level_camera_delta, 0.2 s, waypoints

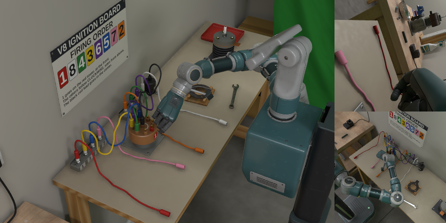R -19 1096 1218, -48 88 4, -20 -6 -98, 12, tips 17 27 106, 17 66 107, 7 43 74, -10 40 66, -22 39 59. Base. Camera 1209, 0 64 77, 100 0 0

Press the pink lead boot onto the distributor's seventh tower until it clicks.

R510511484494505473501t500499500i500500500m500500500r500500500l500500500
